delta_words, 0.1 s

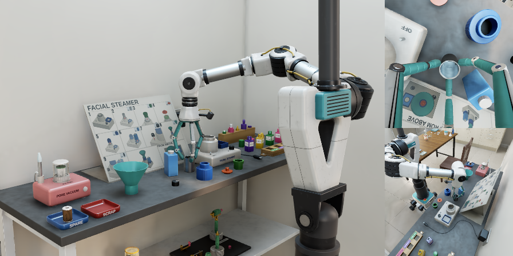R -9 478 1681, 0 100 0, -74 0 -67, 41, tips 0 -26 200, 25 14 199, -23 14 200. Camera 533, 0 21 98, 100 0 0

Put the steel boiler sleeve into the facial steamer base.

R up 2 close 16t500501500i497498500m500499500
